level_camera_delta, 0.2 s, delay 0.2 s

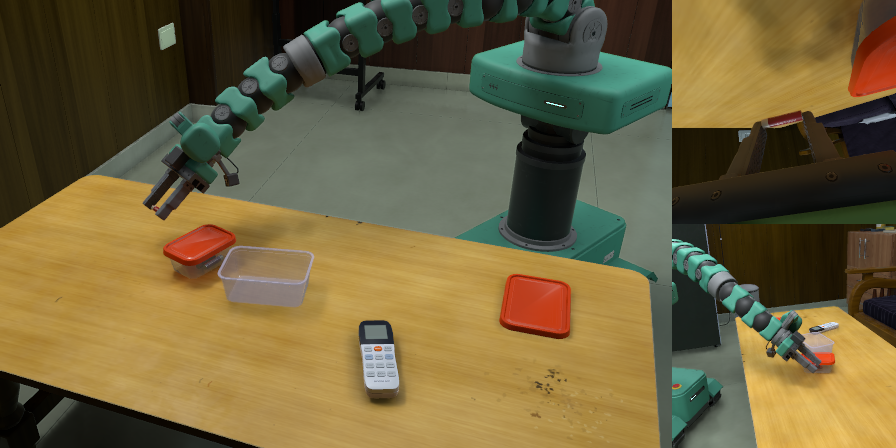R -337 602 1126, -61 62 -49, 63 1 -78, 43. Camera 680, 0 49 87, 100 0 0

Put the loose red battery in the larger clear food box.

R572465449518479488495
